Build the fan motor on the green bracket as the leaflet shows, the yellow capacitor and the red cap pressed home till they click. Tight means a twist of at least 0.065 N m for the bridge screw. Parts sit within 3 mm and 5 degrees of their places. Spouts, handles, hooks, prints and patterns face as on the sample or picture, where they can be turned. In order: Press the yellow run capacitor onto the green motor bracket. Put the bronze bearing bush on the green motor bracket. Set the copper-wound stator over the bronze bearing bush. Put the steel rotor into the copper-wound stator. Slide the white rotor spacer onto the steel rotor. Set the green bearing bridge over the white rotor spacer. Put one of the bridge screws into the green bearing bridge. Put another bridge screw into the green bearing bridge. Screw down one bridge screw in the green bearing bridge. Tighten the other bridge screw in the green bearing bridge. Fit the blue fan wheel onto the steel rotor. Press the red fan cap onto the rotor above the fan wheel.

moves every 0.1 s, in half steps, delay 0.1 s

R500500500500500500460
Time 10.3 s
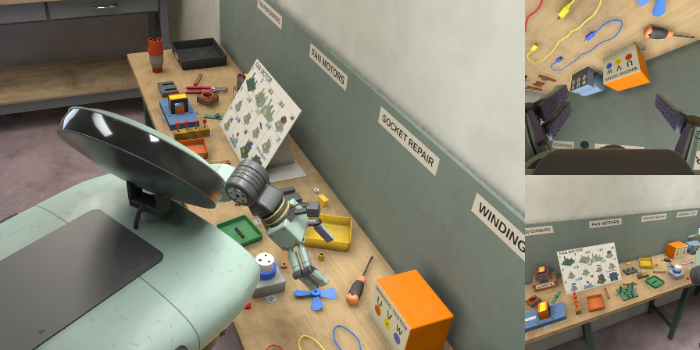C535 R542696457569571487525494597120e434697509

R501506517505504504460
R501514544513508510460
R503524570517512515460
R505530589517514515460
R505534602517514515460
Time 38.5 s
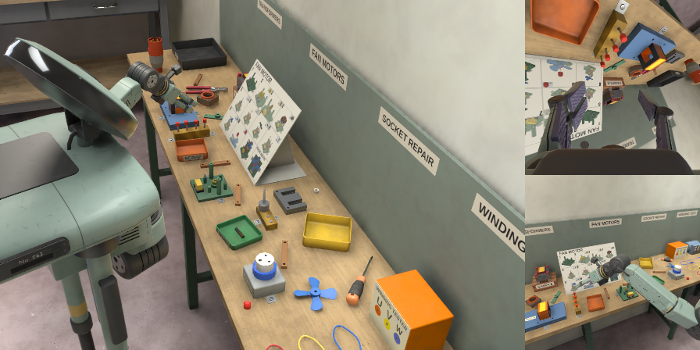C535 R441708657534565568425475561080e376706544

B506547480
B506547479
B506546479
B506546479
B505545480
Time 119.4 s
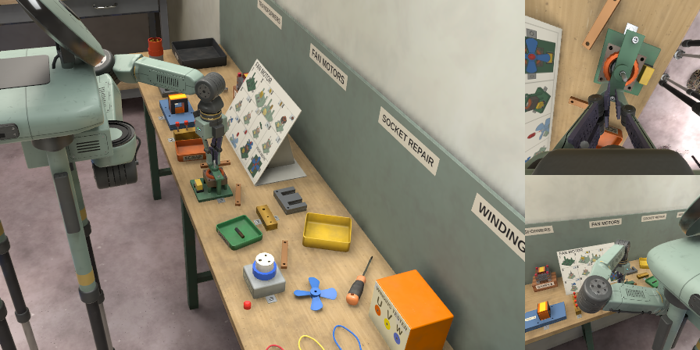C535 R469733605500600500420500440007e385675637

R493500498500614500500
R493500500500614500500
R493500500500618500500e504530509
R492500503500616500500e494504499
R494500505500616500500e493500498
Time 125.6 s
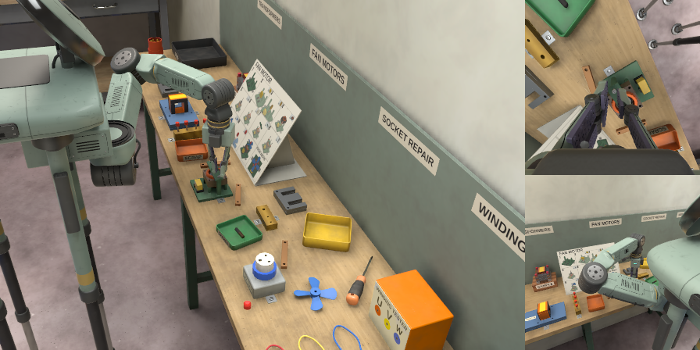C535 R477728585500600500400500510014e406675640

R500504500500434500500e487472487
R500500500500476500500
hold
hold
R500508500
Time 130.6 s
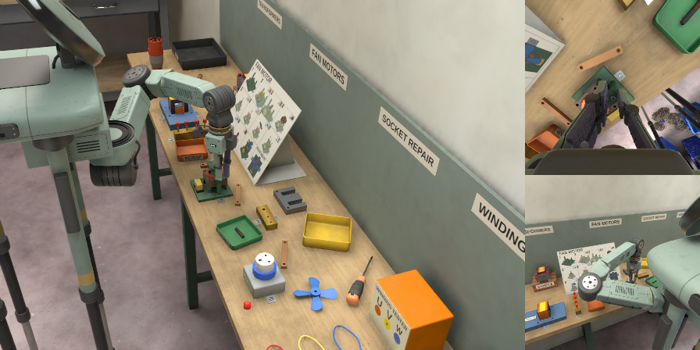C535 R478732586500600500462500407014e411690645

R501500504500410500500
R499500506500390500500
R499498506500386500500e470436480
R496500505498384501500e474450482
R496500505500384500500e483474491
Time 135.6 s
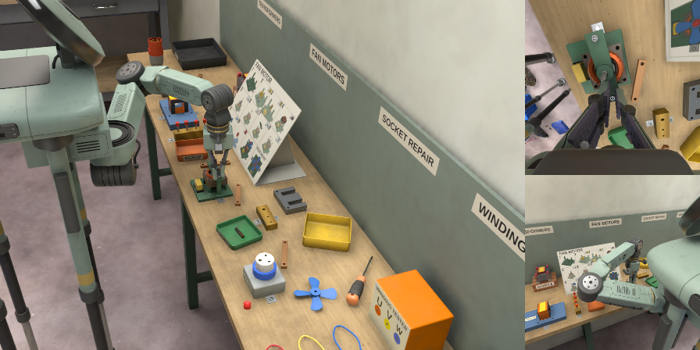C535 R476732588500600500600500499007e407687644

R507500500500624500500e510508503
R506500498500622500500e508504501
R506500498500620500500e506500501
R505500496500618500500e511506502
R504500495499618498500e504498499
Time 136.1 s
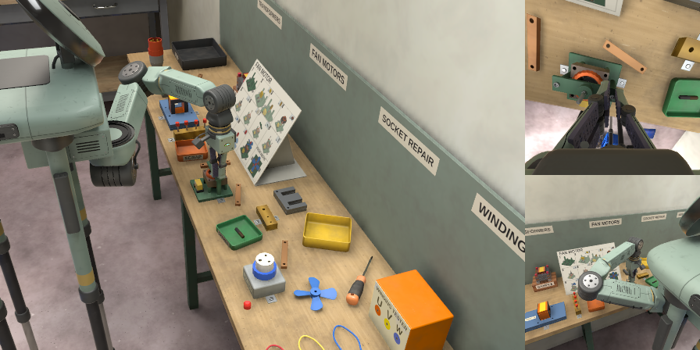C535 R477733587500600500546500411007e409687644

R502500493499620498500e508508501
R501500494500610497500
R502500496499570498500
R502500499500524500500
hold
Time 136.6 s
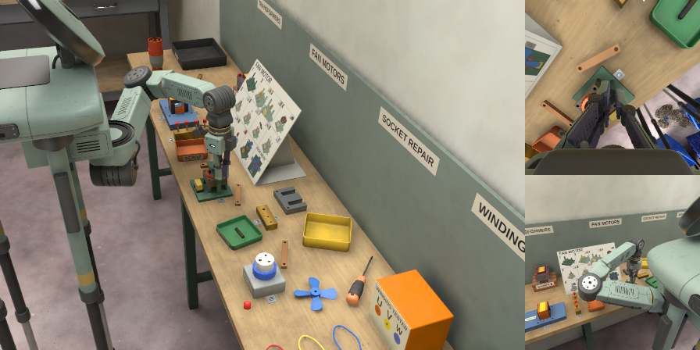C535 R477733586500600500455500411007e412692645

hold
R502500499499498498510
R502500499499498498507
R502500499500500500500
hold
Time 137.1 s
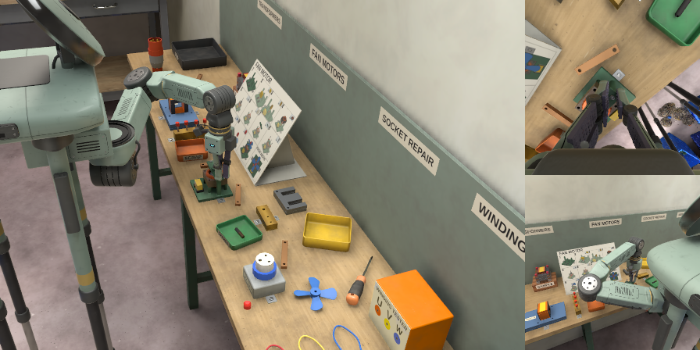C535 R477733586500600499454499411014e412692645

R501500502500474500500
R501500504500428500500
R499500506500394500500e470444487
R499500506500384500500
R498500507500386500500
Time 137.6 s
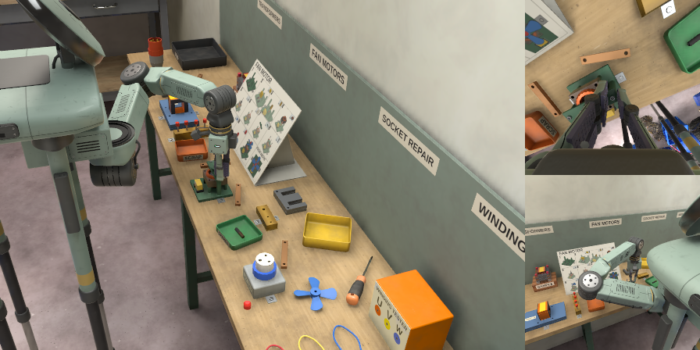C535 R478733586500600500497500400014e409685644

R498500507500384500500
R496500505500384500500e482472489
R495500504500384500500e494506502
R495500504499382498500e490504500
R494500502500382500500e489496498
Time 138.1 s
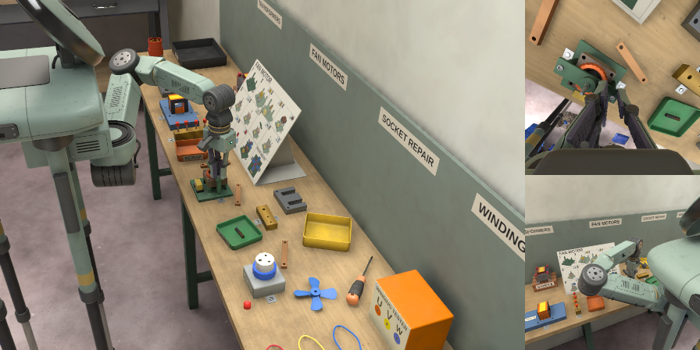C535 R477733588500600500586500449014e404676641

R490500500500382500500e493502500
R490500500500380500500e491504502
R494500499500384500500e496498498
R495500496500382500500e502502499
R496500495500382500500e504506502
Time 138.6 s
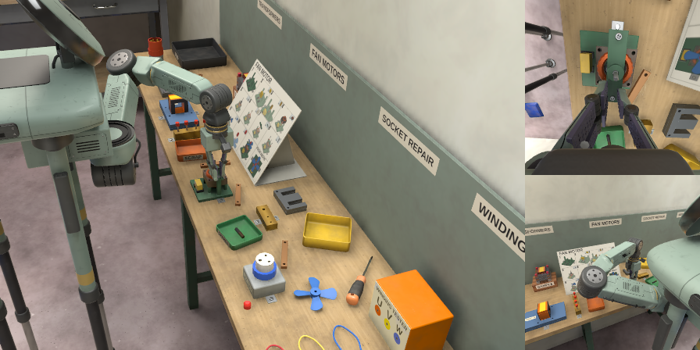C535 R475733588500600500586500552014e402676641

R498500494500384500500e502496499
R498500494500382500500e502496499
R498500494500382500500e506502501
R501500494500382500500e506498501
R502500493500384500500e506494498
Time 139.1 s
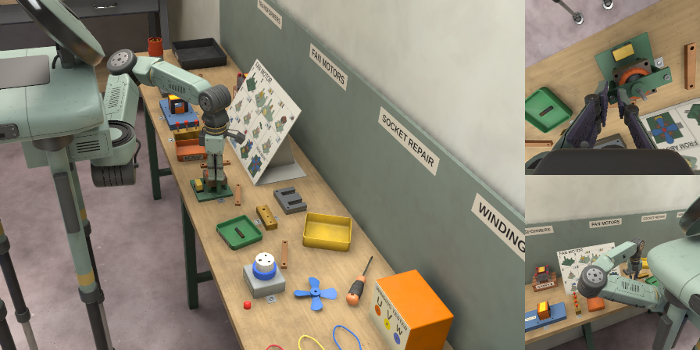C535 R474733586500600500494500600014e402676641

R504500495500384500500e508502501
R504500495500384500500e508502501
R505500496500380500500e504494499
R506500498500382500500e507498500
R507500500500384500500e508506504
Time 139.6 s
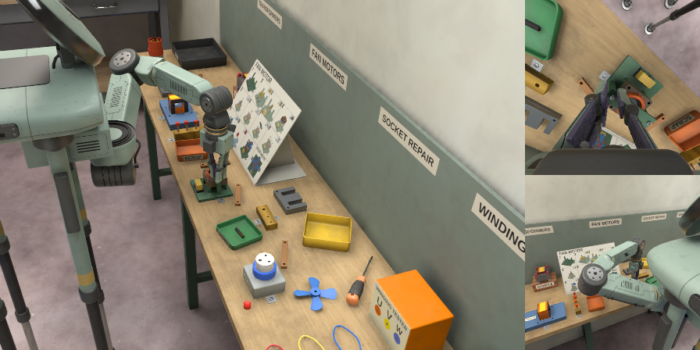C535 R475733585500600500409500542014e404675640

R507500500500382500500e504496499
R506500501500408500486
R503500500500454500500
hold
hold
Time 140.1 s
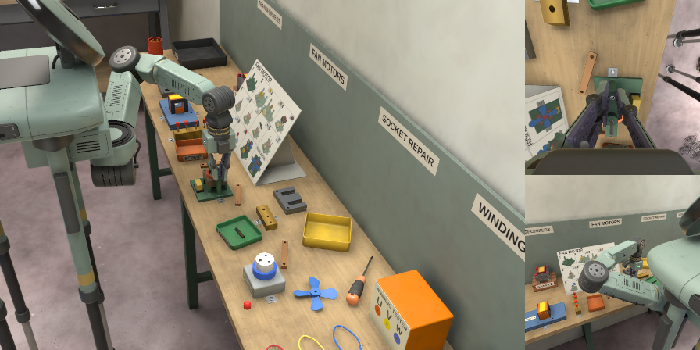C535 R477733585499600500408500460008e405673639

hold
hold
R497500500499526498500
R496500498499572498500
R494500499500606500500e519564525
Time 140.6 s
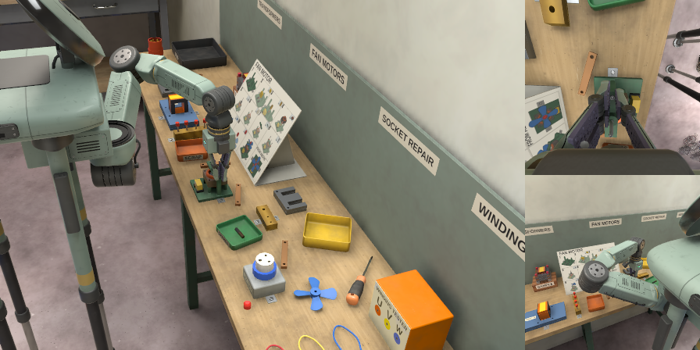C535 R477733585500600500406500466007e405674640

R493500500500616500500
R494500502500620500500e514550515
R495500504500616500500e502524506
R495500504500614500500e493504500
R495500506500618500500e490496497
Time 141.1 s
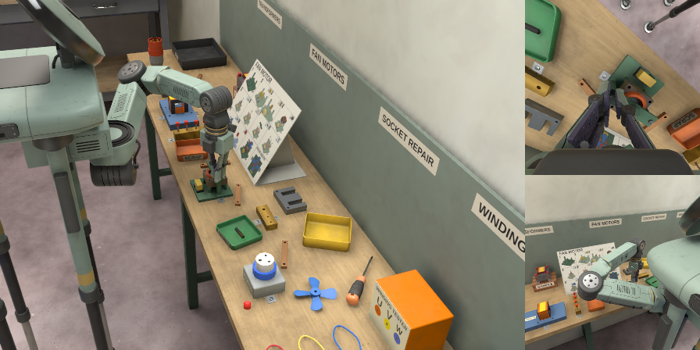C535 R475733585500600500423500563007e408687644

R498500507500616500500e496506501
R498500507500618500500e497504500
R500500507500620500500e494498499
R500500507500618500500e499500498
R502500506500618500500e496494498
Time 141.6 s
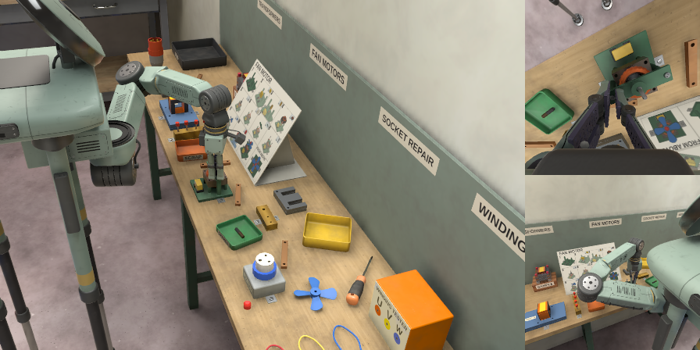C535 R475733587500600500519500598007e407687644

R505500506500618500500e500500500
R504500505502620499500e503504500
R505500504502618499500e502496499
R507500502500616500500e506500501
R506500501500616500500e507502500
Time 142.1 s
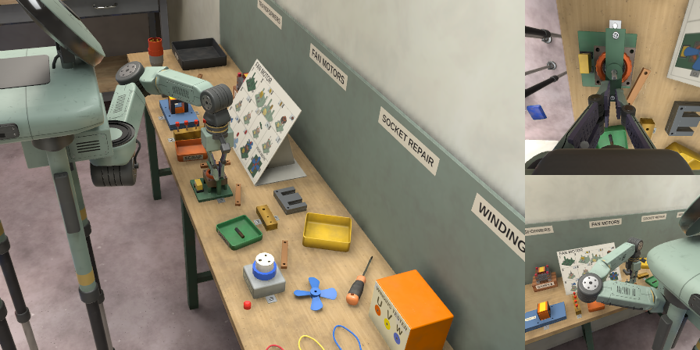C535 R476733588500600500596500529007e407687644

R507500500500618500500e503492498
R506500498502620499500e507500500
R507500500502620499500e506498501
R506500498500618500500e510500500
R505500496500618500500e508502501
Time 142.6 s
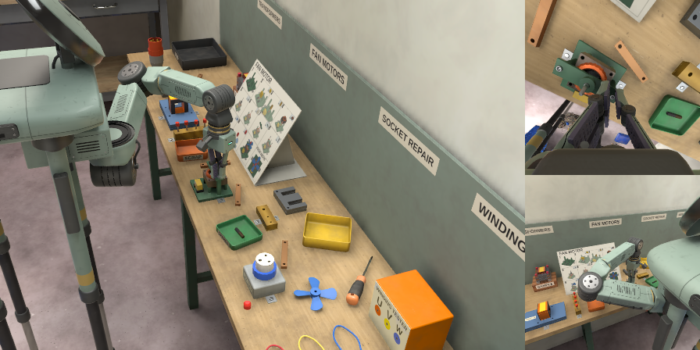C535 R477733587500600500571500429007e408687644

R505500496500620500500e504500502
R504500495499620498500e508508501
R501500494500620497500
R501500494500594497500
R500500497500548500500
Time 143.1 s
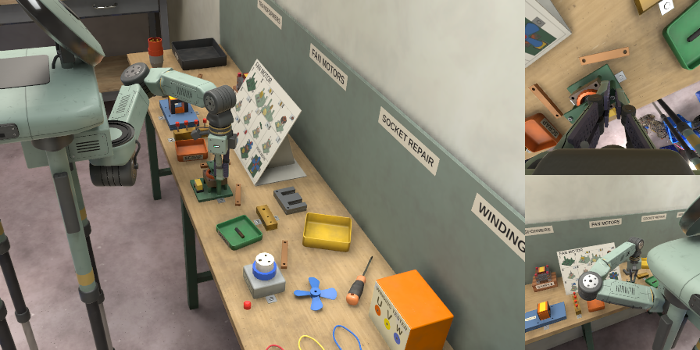C535 R478733586500600500472500404008e411690645

hold
R500500500500502500500
hold
R500500500500500500510
R500500500500500500506
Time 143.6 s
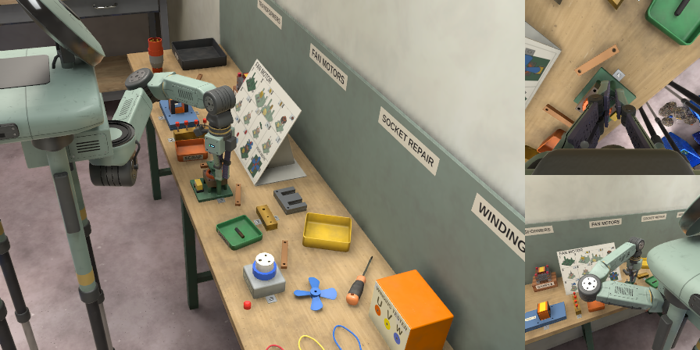C535 R478733585500600500452500412007e413693645

hold
hold
R500500503500478500500e490484497
R501500504500440500500
R501500504500410500500
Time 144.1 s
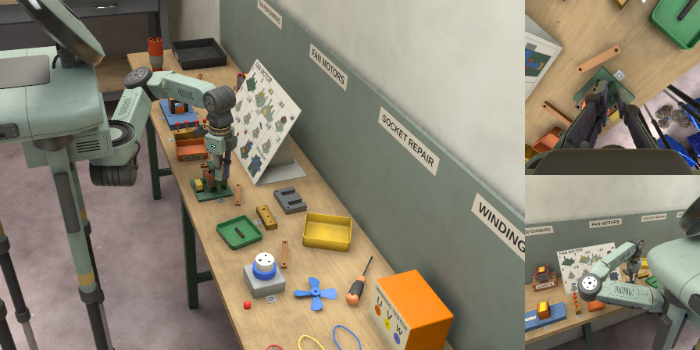C535 R478733586500600500463500407014e413692645

R501500504500402500500e473448488
R499500506500400500500
R496500505500402500500
R496500505499402498500
R498500504499402498500e484482492
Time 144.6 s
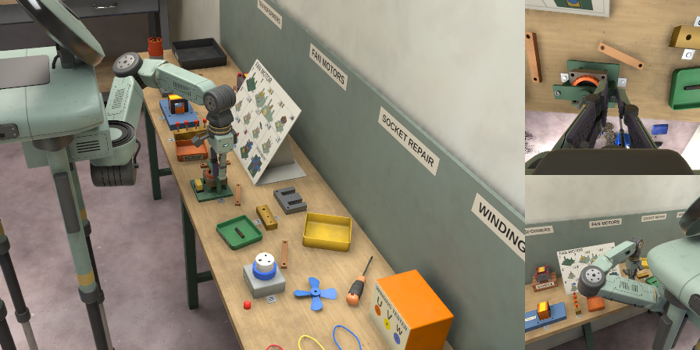C535 R477733587500600500550500414014e406679642

R497500502500424500486
R498500501500460500500
hold
hold
hold
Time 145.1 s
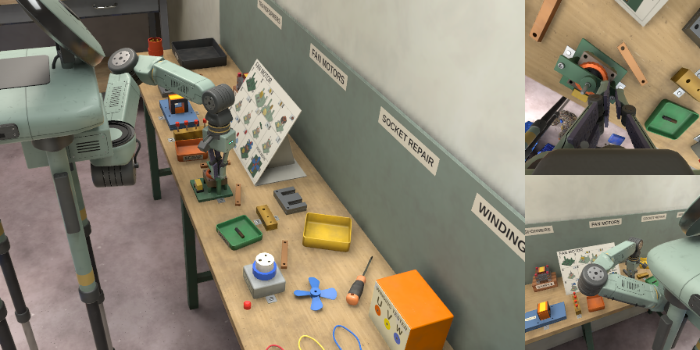C535 R477733588500600500583500444008e403675640

hold
R500500500500524500500
R503500498500566500500
R502500496500596500500
R502500493500608500500
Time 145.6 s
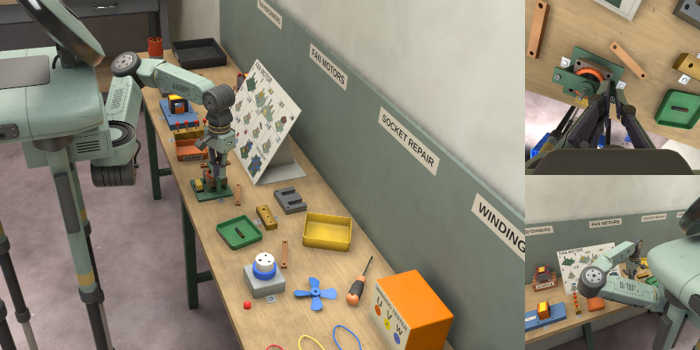C535 R477733587500600500561500421008e405679642

R502500496500582500500
R500500497500544500500
hold
hold
R500500500500500500510
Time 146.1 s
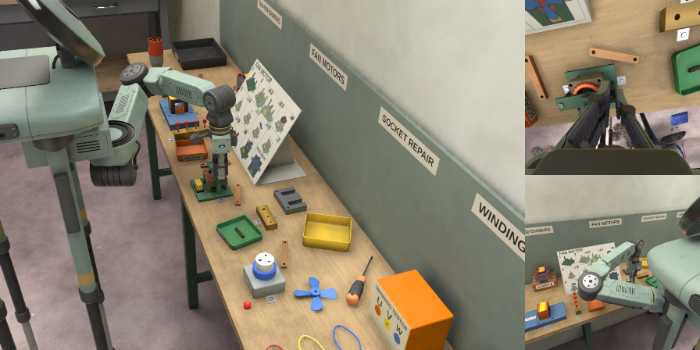C535 R478733587500600500518500402007e410688644

R500500500500500500507
hold
hold
hold
hold
R502470499500498497500
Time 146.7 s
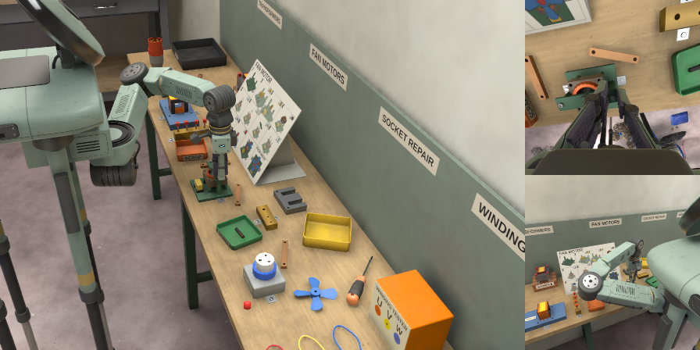C535 R478733587500600500518500402014e410688644

R508442494500496493524
R537440472497490487500
R568454448494484479500e549460485
R585472433489480476500e558466483
R589482425485478471500
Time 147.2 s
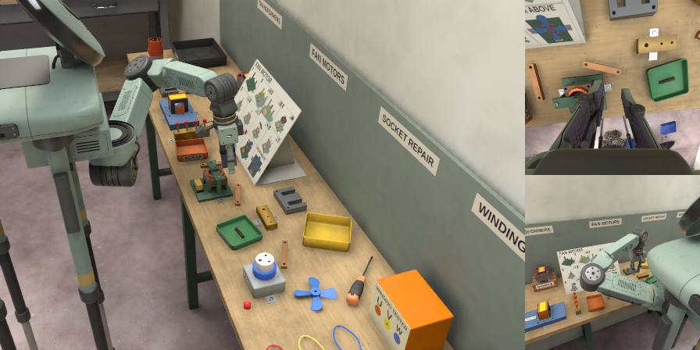C535 R487721579512599498527494404032e415681642

R586492422481480472500
R585498417477482473500
R584504416473482475500
R580504414470482477500
R578508411470482480500
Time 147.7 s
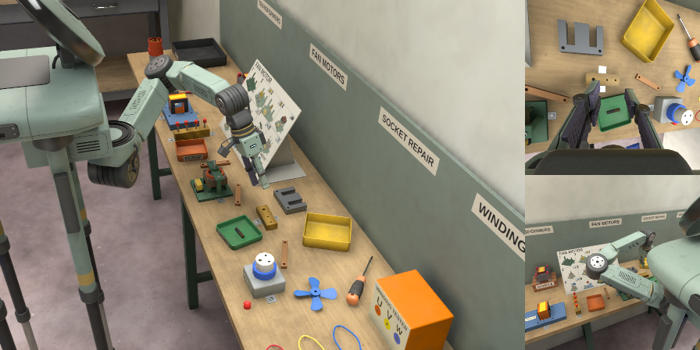C535 R512719555537591482540466415038e435679637

R575510410470482487500
R569514409475484497500
R568516405480484507500
R561520405489484518500
R557522403498484527500
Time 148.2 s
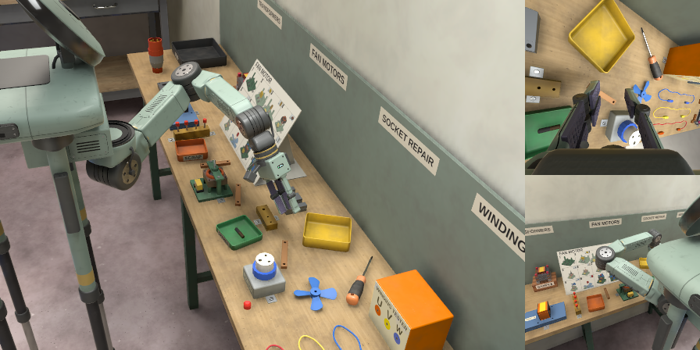C535 R529722533541587471551452429038e452679629

R553524402503482530500e619506392
R546526402507482530500e610516383
R539534400510480530500
R532536397512480529500
R525542401515480526500
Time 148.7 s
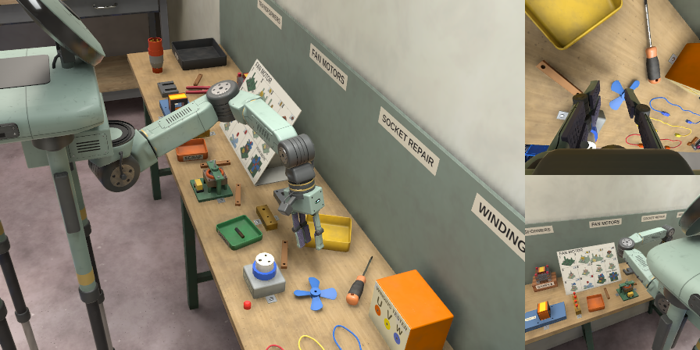C535 R541730507519596481573473437038e481679599

R518546405518480524500
R508546428520480520500
R502542453521480517500
R500526480513486510500
hold
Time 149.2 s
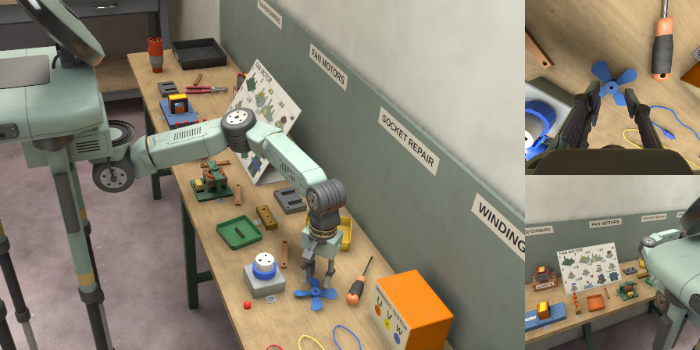C535 R544740488501600499586499450038e494683565

hold
hold
R497518500500500500500
R497534500
R498536501
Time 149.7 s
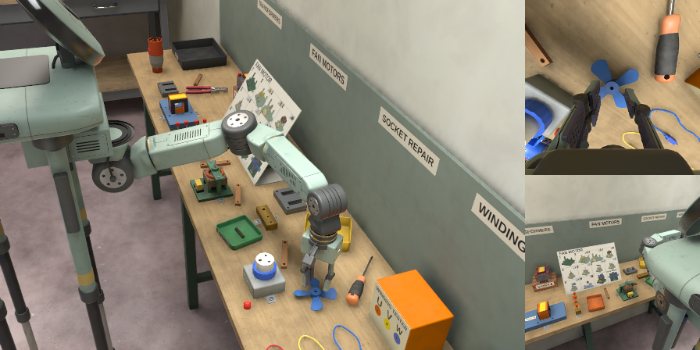C535 R544743488500600500587500451038e494684564

R498528501
R500514500
hold
hold
R500500500500500500462
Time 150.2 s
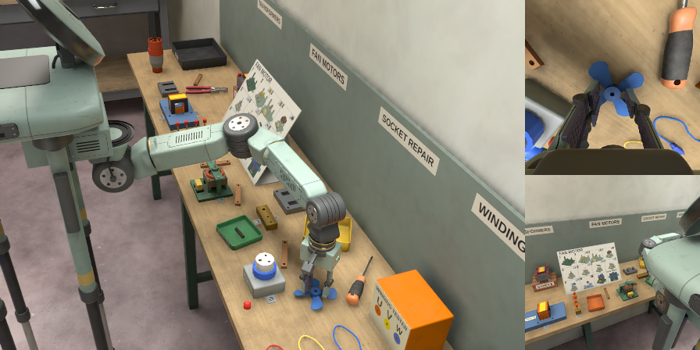C535 R544748488500600500587500451038e495686564

hold
hold
hold
hold
hold
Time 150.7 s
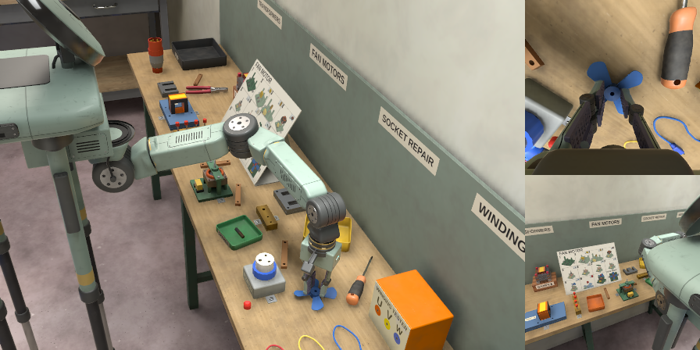C535 R544748488500600500587500451024e495686564

hold
hold
hold
hold
R501470502499500498500
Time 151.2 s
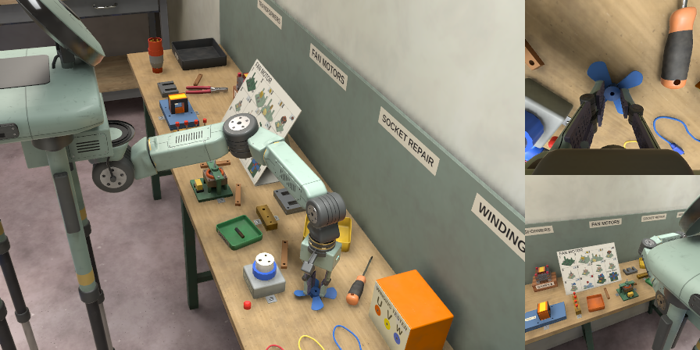C535 R544748488500600500587500451024e495686564

R500440507495500496500
R497422535488496491500
R493426566483494485500
R485438589481492482500
R480452599481492482500e452502638
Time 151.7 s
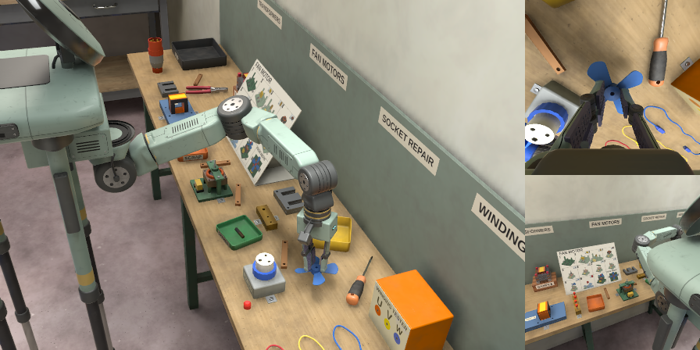C535 R543732498510599491588487454024e491679576

R472462599482492483500e445520635
R468466603483492481500e428516633
R458470600486492478500
R454474601486492478500
R451476598487492477500
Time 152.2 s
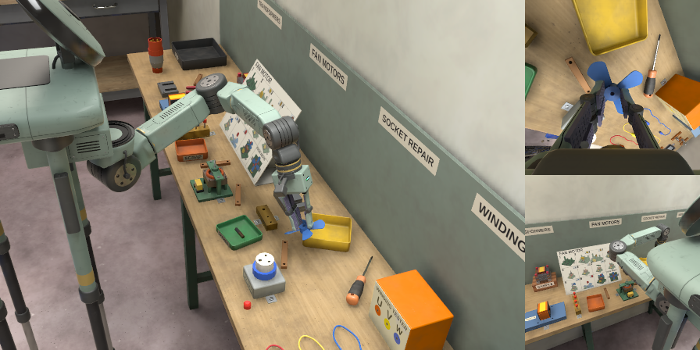C535 R534722524530593477586463464024e473680612

R448480597489492476500
R442482595491490479500
R440482593496490485500
R435486593506490498500
R432488592514490512500
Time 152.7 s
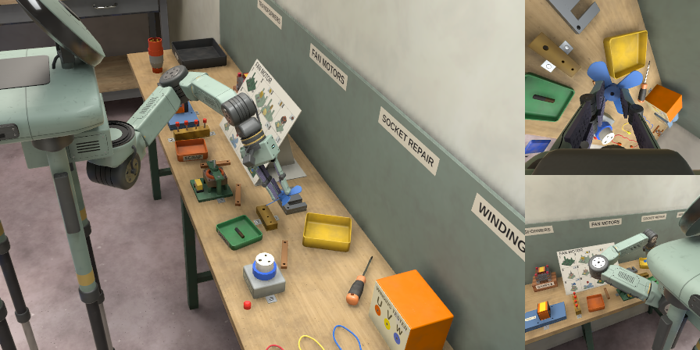C535 R519717550549584474580446474024e442686637

R430490589518490524500
R425492590520490530500
R423494587518492534500
R420496583515492533500
R418498580513492533500e437476500
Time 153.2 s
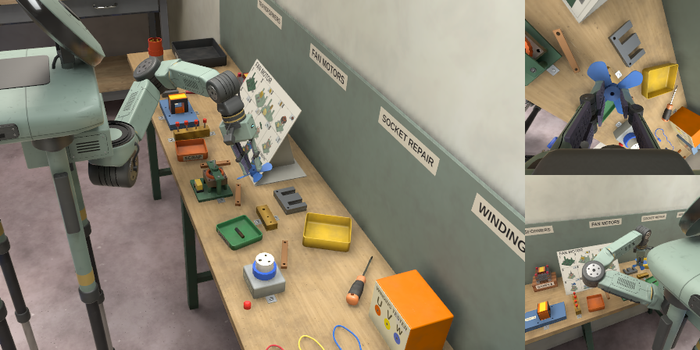C535 R499715573531595491591468475024e422682641

R417500579511492532500e433478498
R413504577509492531500e432492499
R417508569503492528500e434506500
R431516555503492523500e444508500
R454518535502494516500e458494494
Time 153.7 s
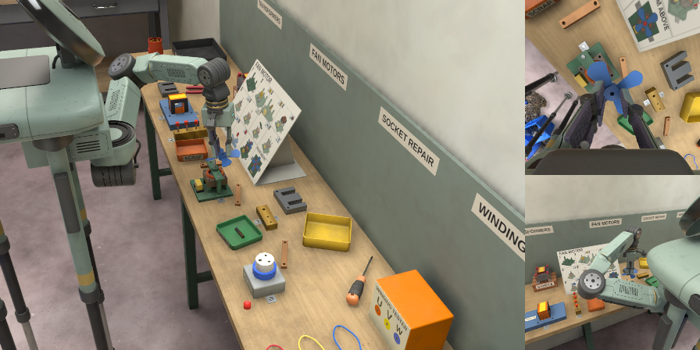C535 R477716593507600499598493481024e403680642

R478514517500496510500e475488494
Re493494498
R501500502
hold
R500500500
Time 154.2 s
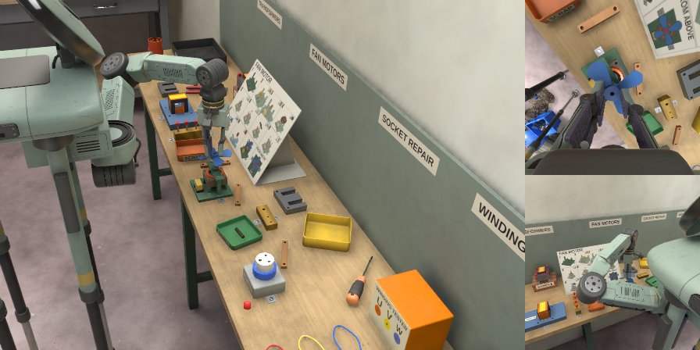C535 R473718596501600500599499483024e397679641

hold
R500502500500502500500
R500506500500504500500
R500508500500506500500
R500508500
R500512500
